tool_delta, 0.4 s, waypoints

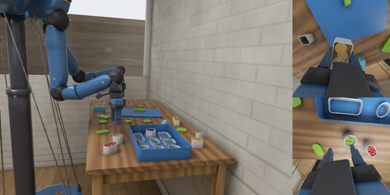R -145 327 1082, 0 100 0, 45 0 -89, 56. L -200 331 1722, -1 100 0, -50 0 -86, 51. Base. Camera 434, 1 18 98, 100 -4 0

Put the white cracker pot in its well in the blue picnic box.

R500501500500500500500 L500501499500500500490 B532462373
